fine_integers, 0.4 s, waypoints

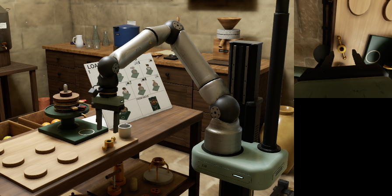R 390 -291 84, 9 1 -100, 22 -97 1, 58. Base. Camera 1259 577 548, -76 -59 -28, -62 79 -1
38970,-29101,8395,-31182,-3539,-1397,5847,0,0,0

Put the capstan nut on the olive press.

38937,-28580,5280,-30765,-6241,-66,5847,-6,-3,3
